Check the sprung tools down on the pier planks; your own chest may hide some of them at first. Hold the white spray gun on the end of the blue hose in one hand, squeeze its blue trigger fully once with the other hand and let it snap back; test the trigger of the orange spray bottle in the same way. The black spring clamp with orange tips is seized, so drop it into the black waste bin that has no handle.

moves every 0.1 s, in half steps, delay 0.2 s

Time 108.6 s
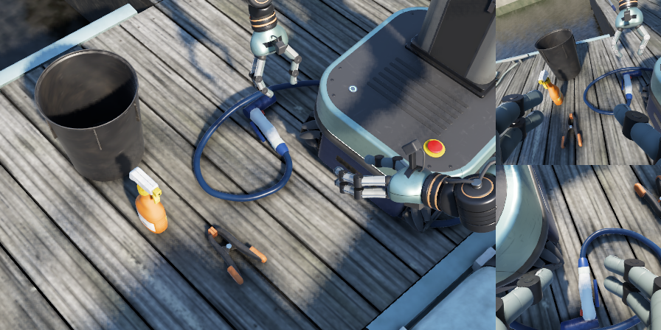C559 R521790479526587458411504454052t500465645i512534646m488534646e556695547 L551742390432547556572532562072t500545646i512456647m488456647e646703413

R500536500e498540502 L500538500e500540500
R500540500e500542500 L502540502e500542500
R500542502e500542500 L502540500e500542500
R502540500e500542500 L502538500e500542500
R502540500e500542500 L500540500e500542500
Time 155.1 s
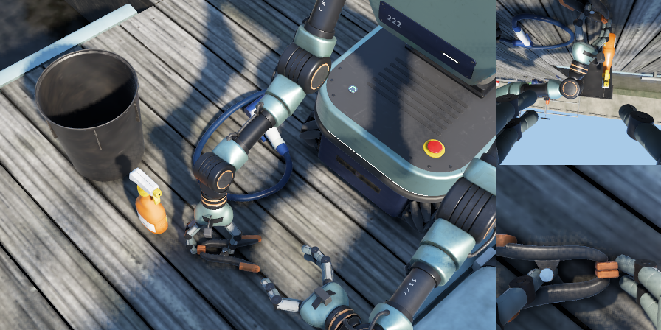C559 R480844399496594466400499510071t500459646i512545647m488548647e534768476 L520779358448537577419506442083t500551646i512450647m488450647e601747373

Rt500535488i500461491
Rt500535489i500460491
hold
hold
R492474508
R484444512498504498500
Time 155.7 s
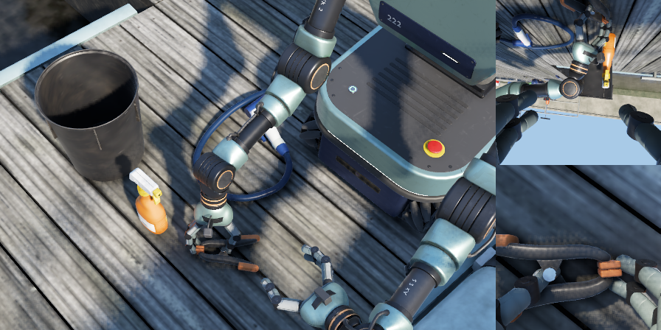C559 R480844399496594466400499510062t500463645i512546647m488537646e534768476 L520779358448537577419506442083t500551646i512450647m488450647e601747373

R476416503490514496500
R480406489484524490500
R483408465474536485500
R490416446467546479500
R496422442465550473500
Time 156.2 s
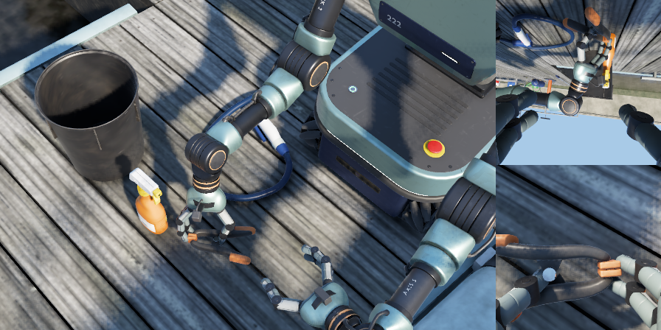C559 R476824397496590456404508526062t500463645i512546647m488537646e534770480 L520779358448537577419506442083t500551646i512450647m488450647e601747373

R496414440461550471500
R492410448463548469500
R489400454463548469500
R481390471467544473500
R474384487473540479500
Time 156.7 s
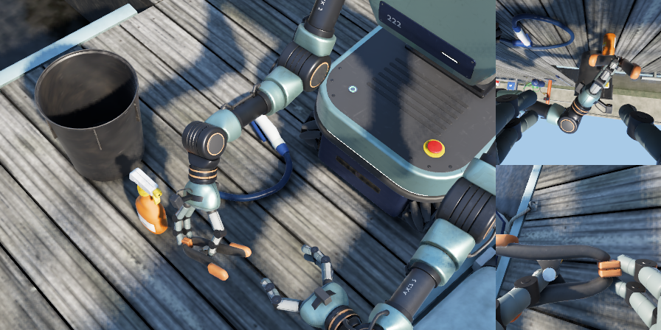C559 R474801382492572431431545556062t500463645i512546647m488537646e534769478 L520779358448537577419506442083t500551646i512450647m488450647e601747373

R466380507480538487500
R461386525488536496500
R457394543496532504500
R456398555502532510500
R458406565504532514500
